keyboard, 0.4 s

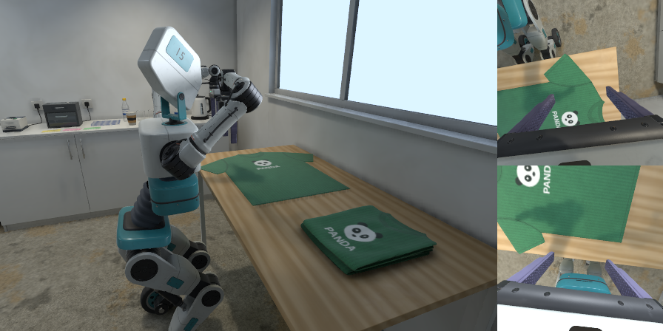R -86 309 1238, 0 100 0, 33 0 -94, 127. L -183 291 1598, 0 100 0, -32 0 95, 128. Base. Camera 1338, 0 34 94, 100 0 0

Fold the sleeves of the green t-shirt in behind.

R> d55 f16 s41 e8 x28 L> d18 f22 w21 e11 x26
